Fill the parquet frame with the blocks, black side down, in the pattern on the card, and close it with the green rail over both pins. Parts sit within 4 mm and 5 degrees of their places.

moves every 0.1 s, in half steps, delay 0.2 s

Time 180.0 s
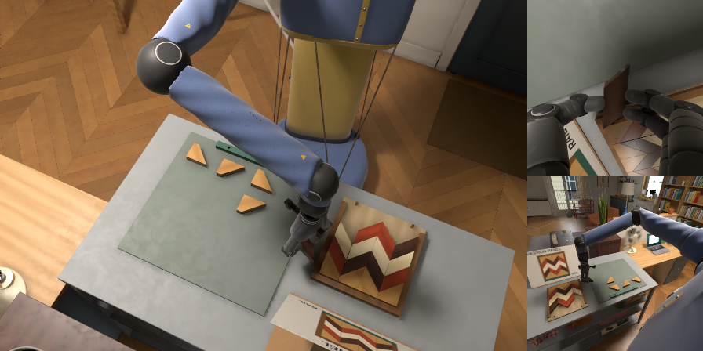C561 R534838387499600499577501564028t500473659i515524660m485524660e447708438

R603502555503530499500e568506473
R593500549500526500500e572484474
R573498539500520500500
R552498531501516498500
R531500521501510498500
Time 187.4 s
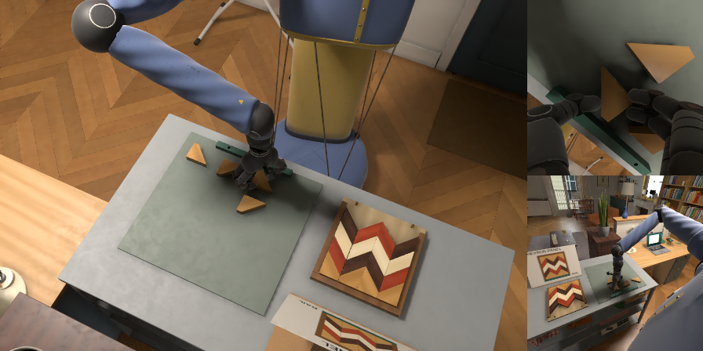C561 R499848442501600500406501466037t500468658i515528660m485528660e409705464

Rt500501499i500497498m500497498
Rt500503498i500495497m500495497
R502494501t500505498i500495498
R504478501
R506460500t500506498m500495499
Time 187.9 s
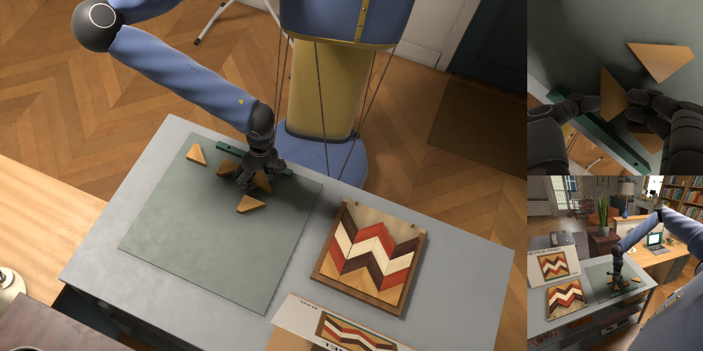C561 R499847442501600500406501466036t500469658i515527660m485527660e409705464

R519452496499504502500
R533456492500512500500
R557474479502522501500
R578490470502532501500e565502444
R598498463500540500500e584510434
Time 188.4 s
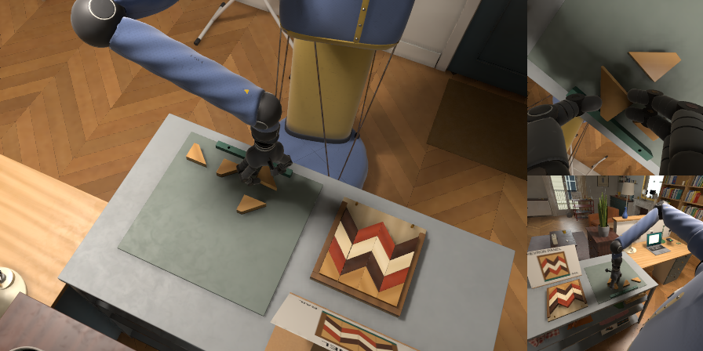C561 R504838440501600500404501472036t500469659i515527660m485527661e411700463

R613498458500544500500e593516431
R619496458500546500500e599520433
R622496457498548499500e599522440
R620498457498548499500e603526446
R620498457498548499500
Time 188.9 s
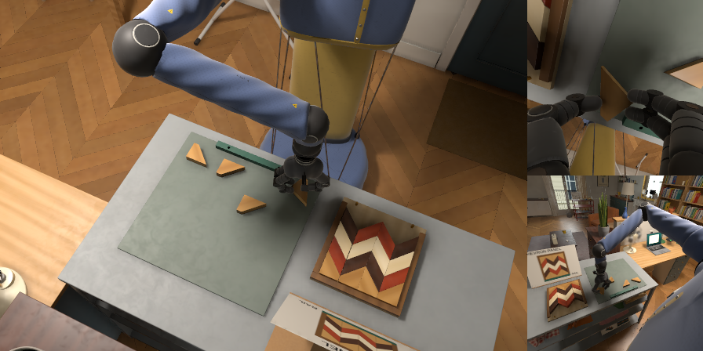C561 R533837428501600501401500512036t500469659i515527660m485527661e436702445

R623496455498548499500
R623496455498548499500
R622498457498548499500
R620498457498548499500e608522471
R620498457498548499500
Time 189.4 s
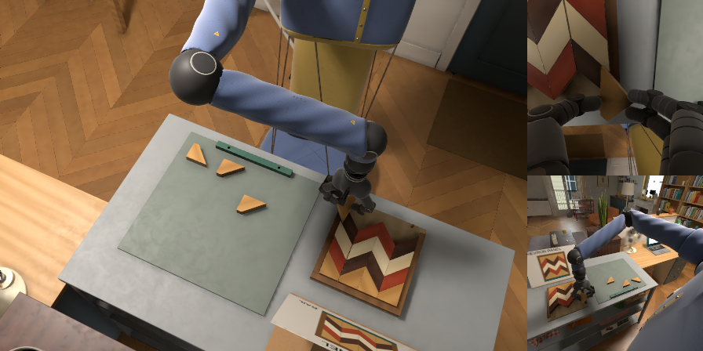C561 R566838416500600501417500556036t500469659i515527660m485527661e465709431

R620496457498548499500e617504481
R615500459498546499500e619490486
R601500462496540500500e606500492
R580500471496532500500
R558498478496524499500
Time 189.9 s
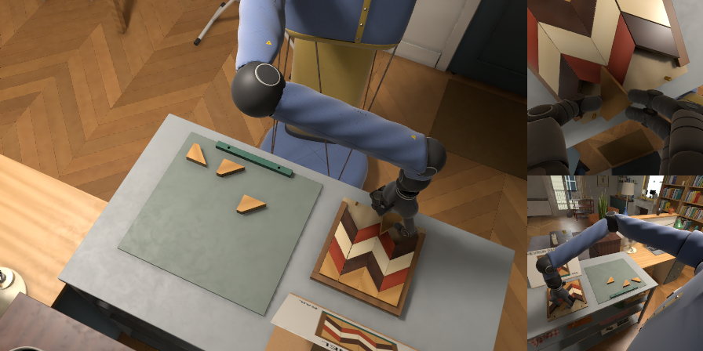C561 R598838403500600501450499587036t500469659i515527660m485527661e498711425

R533498487498514499500
R517498496498506499500
R506500500
R501502503
hold
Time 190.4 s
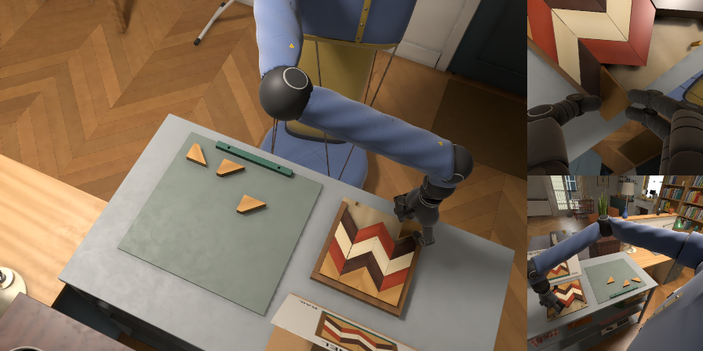C561 R610838399500600500465500594036t500469659i515527660m485527661e513714425

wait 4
R499498502
hold
hold
hold
R501506503
R499512502i500495499m500495497
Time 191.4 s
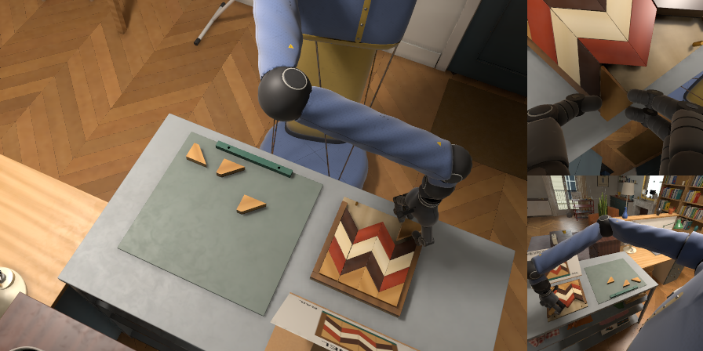C561 R609839399500600499465501594036t500469659i515527660m485527661e512714425

R499516502
R499518497
R501516496
R504512495
R501508496
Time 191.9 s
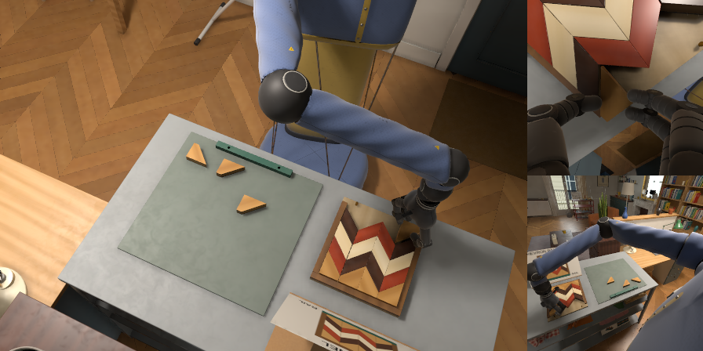C561 R609843398500600499465501594036t500469659i515527660m485527660e513717425

R501506498
hold
hold
hold
Rt500505498i500497499m500496498
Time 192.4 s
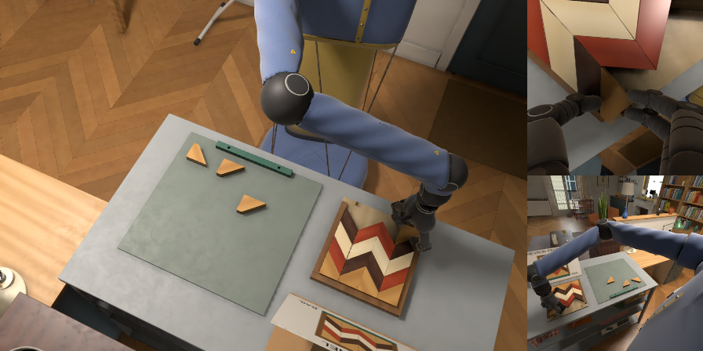C561 R609846397500600499465501594036t500469659i515527660m485527660e514719425

Rt500502500i500499500m500499500
Rt500499500i500501500m500501500
Rt500497500i500502500m500502500
Rt500496500i500504500m500504500
Ri500505500m500505500
Rt500499500
hold
R499494502
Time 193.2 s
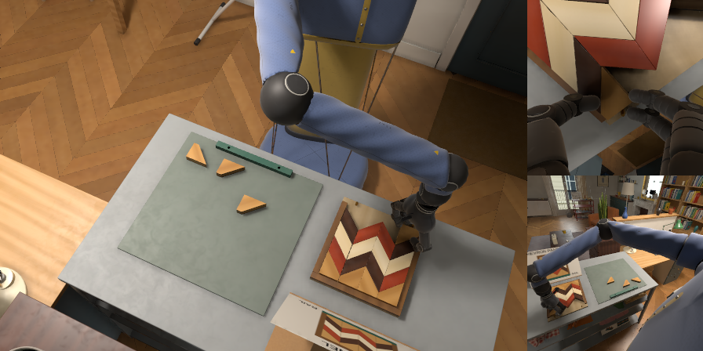C561 R609846397500600499465501594042t500465659i515531661m485530660e514719425

R495478502t500501500
R485462505
R461462511
R434470515e439454498
R407484519
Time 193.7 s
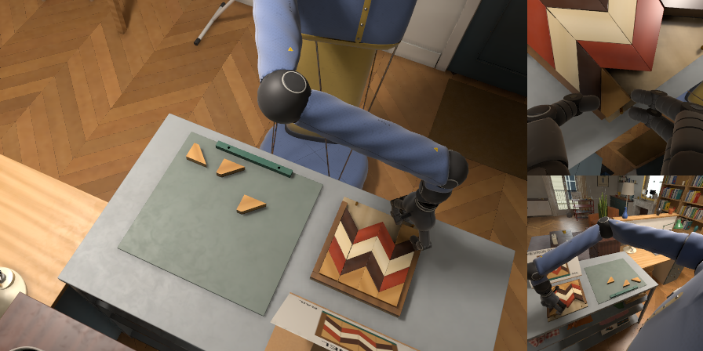C561 R608841397500600499465501594044t500466659i515533661m485532660e511716425

R385492524e398464508
R378498527e390476513
R380498526e386486518
R383498525e384504523
R390498524e388512527
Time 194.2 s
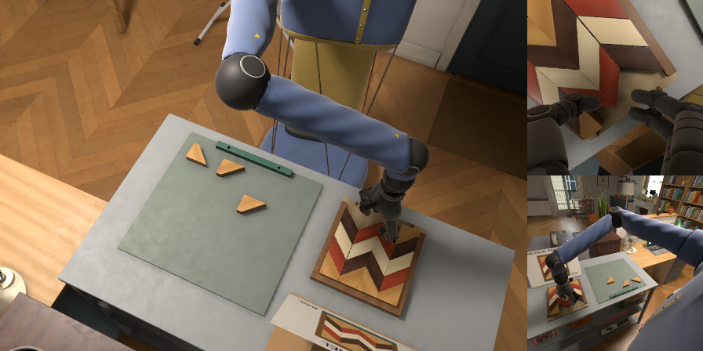C561 R582838403500600498465502594044t500466659i515533661m485532660e487706427

R387500525
R383498525
R382498527
R380498526e395488549
R380498526
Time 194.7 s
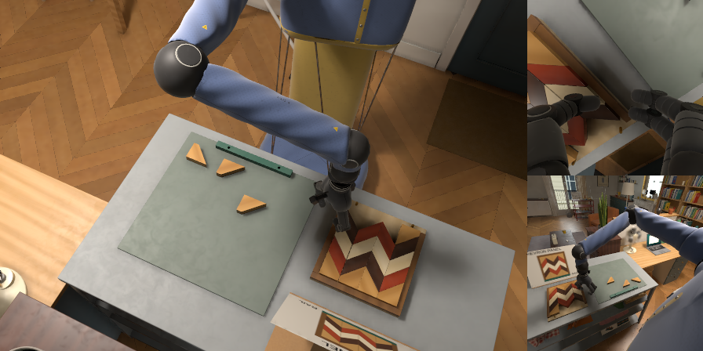C561 R549838409501600498465502594044t500466659i515533661m485532660e454705435

R381496524
R380498526
R382498527e407492569
R389502525e416492568
R400508521e425500565
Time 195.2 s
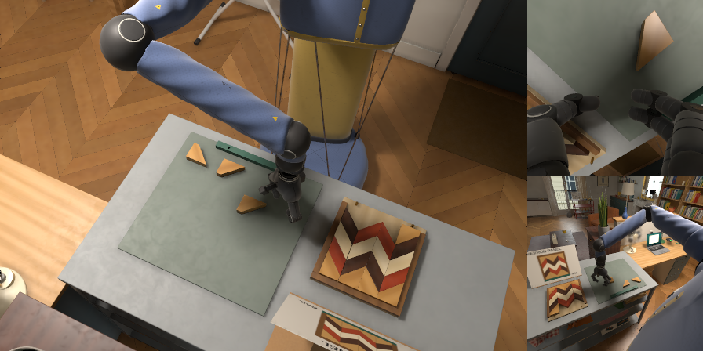C561 R515838417501600499465501594044t500466659i515533661m485532660e425703452

R425510516
R454512512
R481508505
R495504502
hold
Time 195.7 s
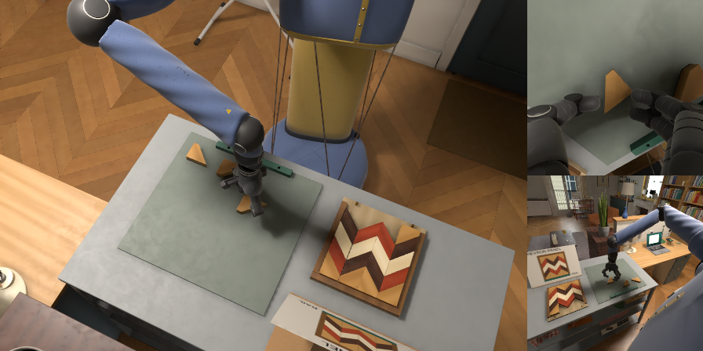C561 R490840422501600499465501594044t500466659i515533661m485532660e407702467

hold
hold
hold
R504498501
hold
R504496501
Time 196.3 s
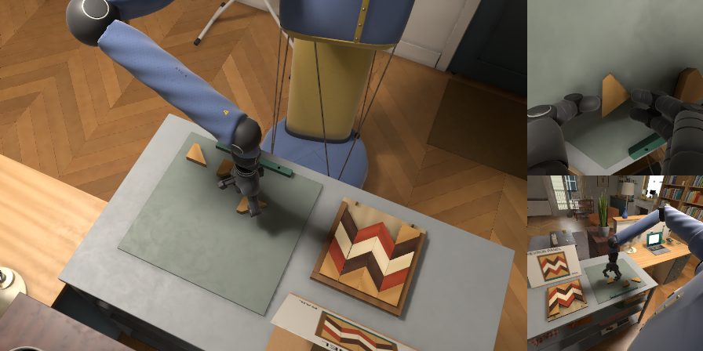C561 R489841422500600499465501594044t500466659i515533661m485532660e407703467

R504496501
hold
hold
R504510501
R504522501
R504526500500502500500
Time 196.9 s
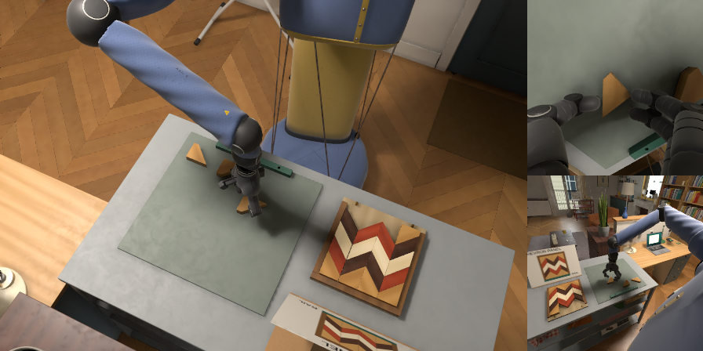C561 R490841422500600499465501594044t500466659i515533661m485532660e407703467

R504522500
R504512501
hold
hold
Rt500506500i500495500m500495500
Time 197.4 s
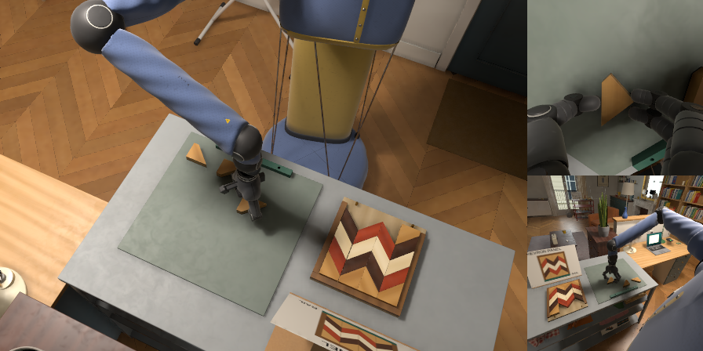C561 R490847422500600499466501594044t500466659i515533661m485532660e408707466

R502498501
Ri500494500m500495500
Rt500499500i500499500m500495500
Rt500500499i500498499m500499499
Rt500502498i500497498m500497498
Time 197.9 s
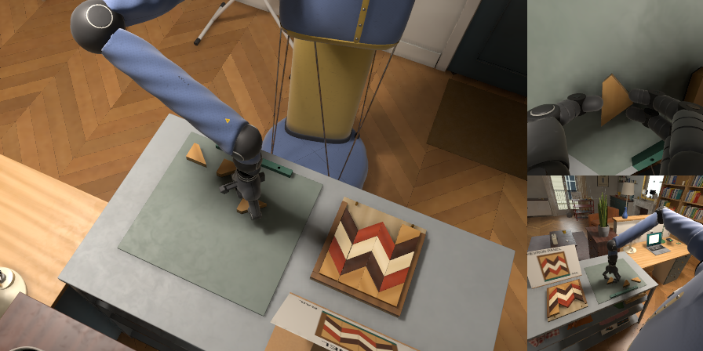C561 R490847422500600499466501594036t500470659i515529661m485528661e408707466

R502494501t500504498i500497498
R504478501
R506460502500502500500i500496498e499478504
R517454500500506500500e503474499
R531456497500512500500i500496499e516480487
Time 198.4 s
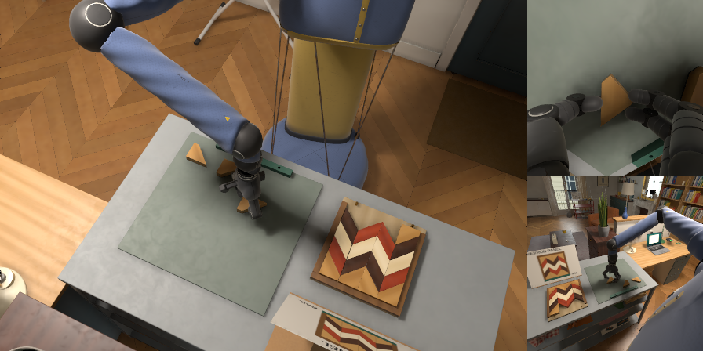C561 R490845422500600499466501594036t500470659i515529660m485527660e408706466

R552472492502520501500
R575490489502528501500
R596500486500538500500t500505498i500495498m500497499
R610498483500544500500t500506498m500496499e579516436
R620498484500548500500
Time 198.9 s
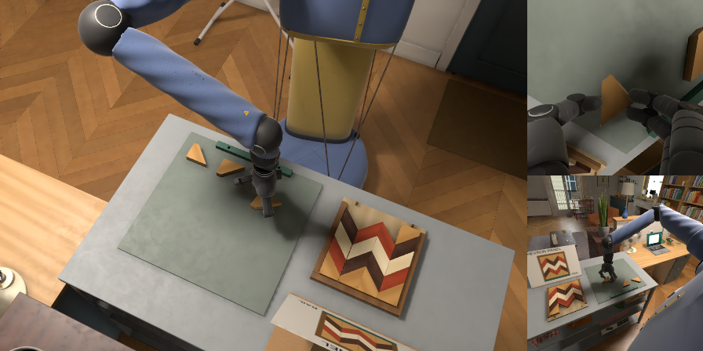C561 R504838419500600500485500599036t500470659i515529660m485527660e415703460

R622496483498548499500
R622498485498548499500i500494498
R622496483500550500500e598524446
R621498481500550500500e601522449
R623498481498548499500e604524455
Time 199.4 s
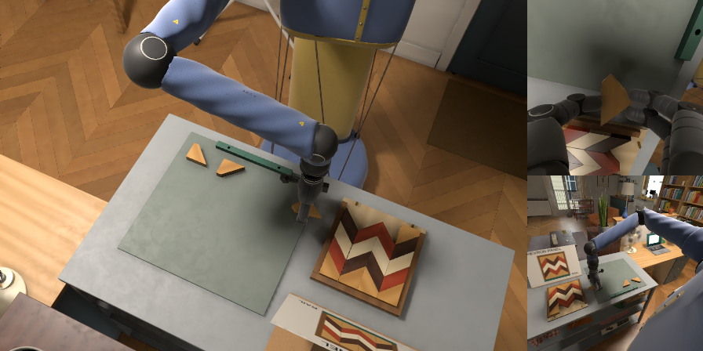C561 R537838414500600500531500595036t500470659i515529660m485527660e439709442

R622496483498548499500e608508459
R622496483498550499500e615490463
R622496483498550499500e616498468
R621498483500548500500e613514475
R612500483498544499500e609496480
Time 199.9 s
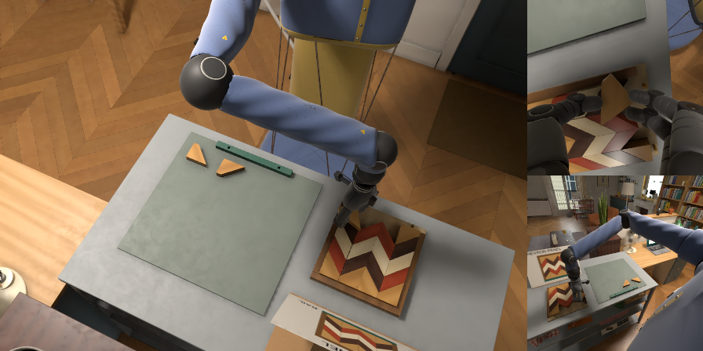C561 R570838408499600500571501570036t500470659i515529660m485527660e471711430

R600502485498540499500e599496487
R580498488498532499500e576506493
R556500494499522497500e547514495
R531498497499512497500e527502496
R515498499498506499500e518488498
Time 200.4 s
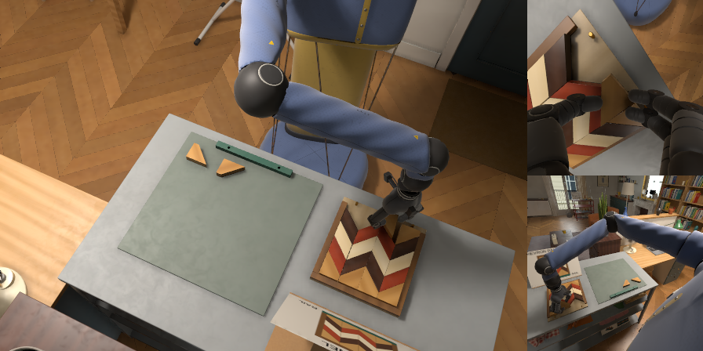C561 R597838404499600500592501539036t500470659i515529660m485527660e500711425

R506498500e514484497
R504500501
R501502503e503494497
R501502503e503496497
Re500500500
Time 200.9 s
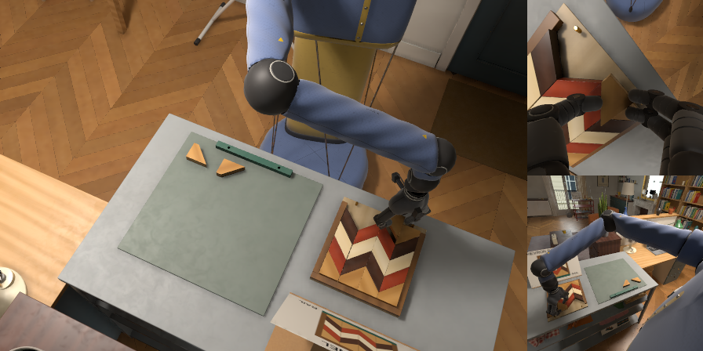C561 R600839404499600500594501535036t500470659i515529660m485527660e505709425

hold
hold
hold
hold
hold
hold
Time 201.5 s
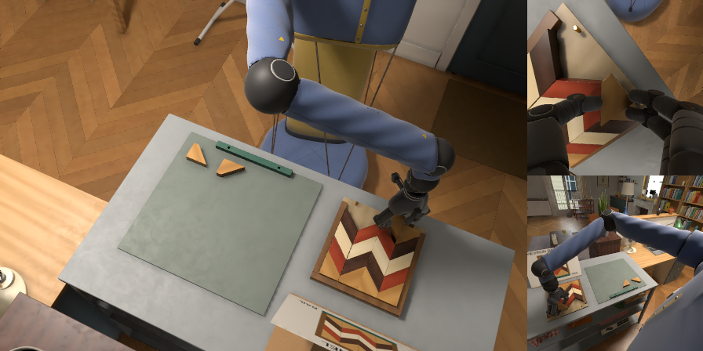C561 R600839404499600500594501535036t500470659i515529660m485527660e505708425

R499500502
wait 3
R502504501
R500510500500498500500
R501516498
R501518496
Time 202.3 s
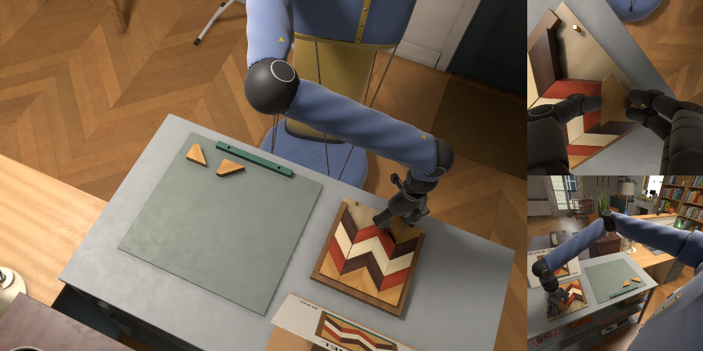C561 R600840403499600500594501535036t500470659i515529660m485527660e505708425

R502516494
R500514494
R500510496
R501504498
hold
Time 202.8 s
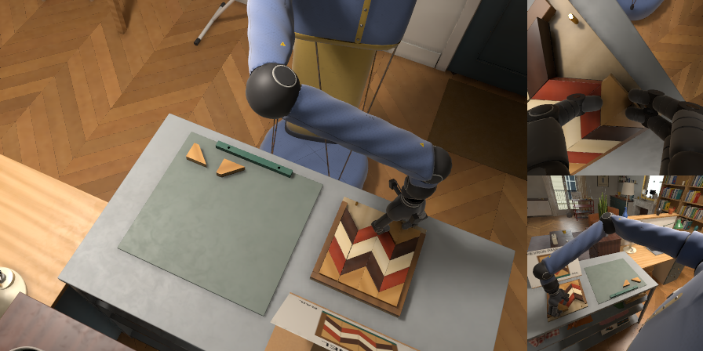C561 R600845402499600500593501536036t500470659i515529660m485527660e506712425

hold
Rt500503498i500497499m500498499
Rt500499500i500499500m500499500
Rt500498500i500502500m500502500
Rt500497500i500503500m500503500
Rt500496500i500504500m500505500
Ri500503500
hold
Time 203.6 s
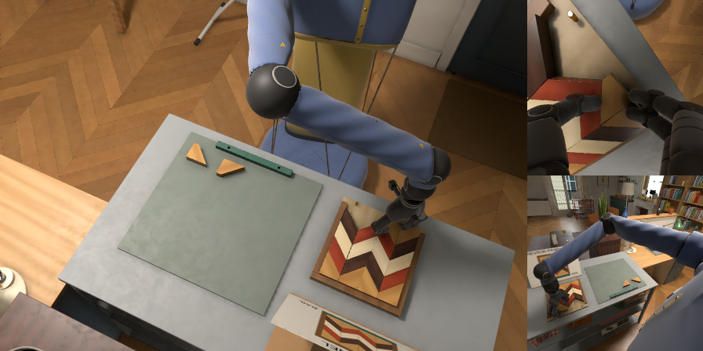C561 R600845401500600500593501536038t500468659i515530661m485528660e506712425

Rm500503501
R499488504500498500500
R493468506500496500500
R474460511500486500500e476464501
R449466525502470501500t500501500
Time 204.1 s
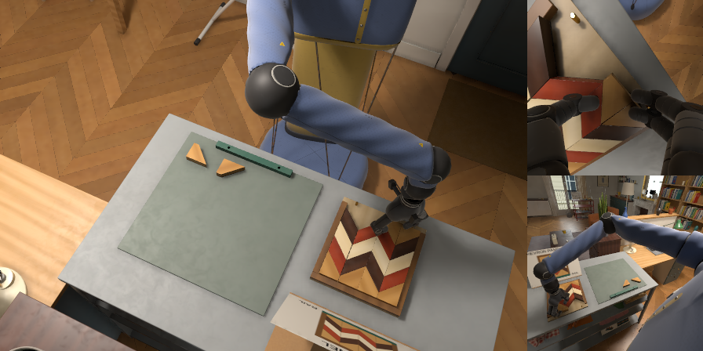C561 R599844401500600500593500537045t500465659i515533661m485533660e506712425

R422478536500454500500m500499500
R397494544500440500500
R385496547502434501500e407458518
R384496549501432503500
R385496552501432503500
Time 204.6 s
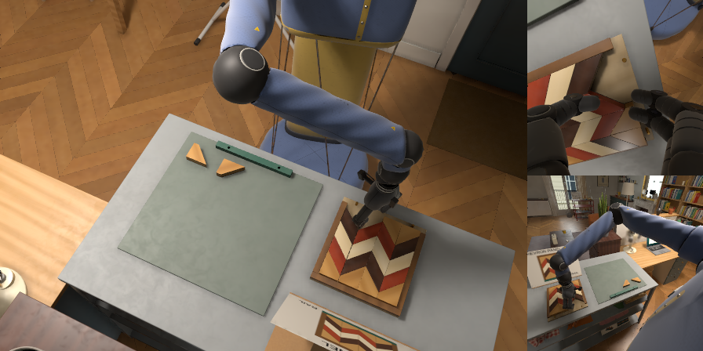C561 R579838410500600499571501571044t500466659i515533661m485532660e489701426

R386496550502432501500
R386500550502432501500e401468534
R384498549502432501500e407462539
R386498550501432503500e409468542
R385498552501432503500e406474547
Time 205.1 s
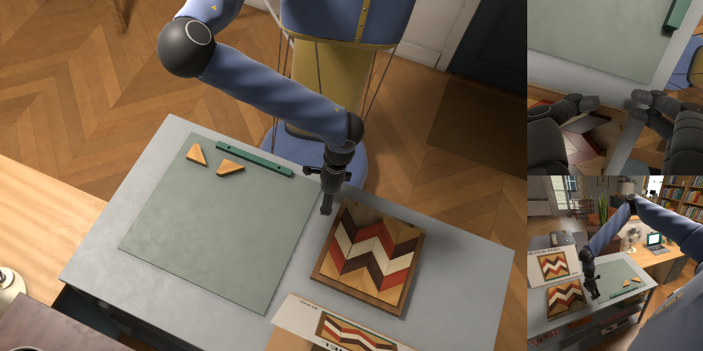C561 R547838423500600498512502599044t500466659i515533661m485532660e462690434

R384498549502432501500e404476555
R384498549502432501500e399478561
R384498549501432503500e402480565
R386496550501432503500e403482572
R389498549501434503500e403484578
